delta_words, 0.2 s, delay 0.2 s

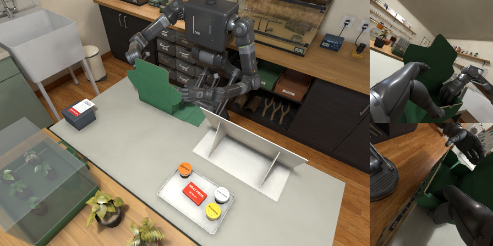R -207 841 1027, -15 99 8, 83 17 -52, 4, tips 16 40 122, 21 59 123, 4 59 123, -12 60 120, -27 66 108. L -21 747 924, -86 14 49, 51 39 77, 96, tips 15 17 120, 21 -110 121, 4 -113 121, -13 -112 119, -28 -109 99. Base. Camera 1660, 1 75 67, 100 -1 0

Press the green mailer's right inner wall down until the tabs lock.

R down 12 away 2 tipaway 1 close 4t503526487i499489496m500496499r499499500l500501500 L left 4 up 15 away 25 tipnear 25 cw 1 tipright 6t500489504i500506502m500504501r500505503l500505503 B500500500
